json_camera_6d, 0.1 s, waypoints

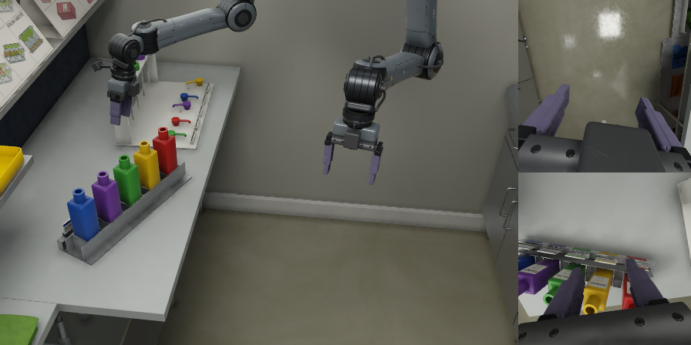R -408 -166 1791, -17 86 49, 23 -45 87, 58. L 205 0 1382, -7 89 46, -94 -22 27, 94. Base. Camera 1183, 1 -80 -60
{"right": {"position": [-0.408, -0.166, 1.791], "rotation": [-0.960, -0.255, 0.120, 0.227, -0.446, 0.866], "gripper": 0.058}, "left": {"position": [0.205, 0.000, 1.382], "rotation": [-0.340, 0.411, -0.846, -0.938, -0.215, 0.272], "gripper": 0.094}, "base": [0.000, 0.000, 0.000]}

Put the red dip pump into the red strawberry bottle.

{"right": {"position": [-0.424, -0.216, 1.846], "rotation": [-0.806, -0.390, 0.445, 0.580, -0.368, 0.727], "gripper": 0.058}, "left": {"position": [0.205, 0.000, 1.382], "rotation": [-0.344, 0.411, -0.844, -0.937, -0.215, 0.277], "gripper": 0.094}, "base": [0.000, 0.000, 0.000]}
